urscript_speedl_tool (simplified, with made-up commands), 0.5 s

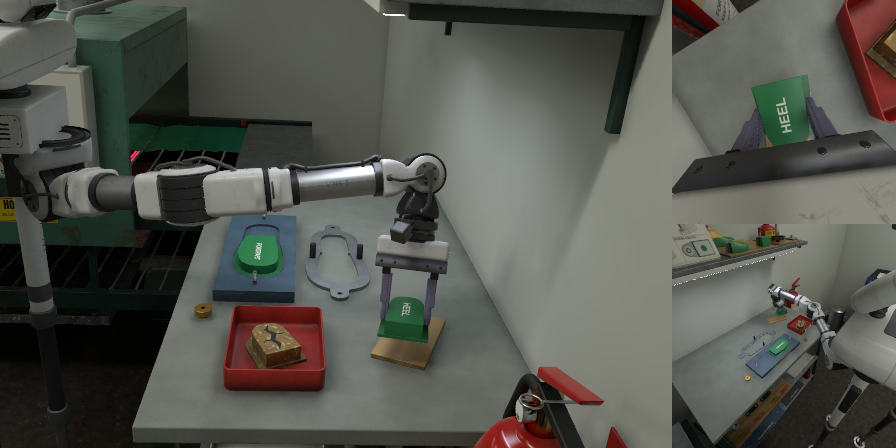R 139 528 930, -6 94 -34, -98 0 17, 56. Base. Camera 607, 2 38 93, 100 -5 0

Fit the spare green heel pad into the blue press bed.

speedl(in_tool([-0.142, 0.145, -0.072, 0.02, -0.01, -0.09]), a=5)
rq_move(163)
set_base([0.000, 0.000, 0.000])
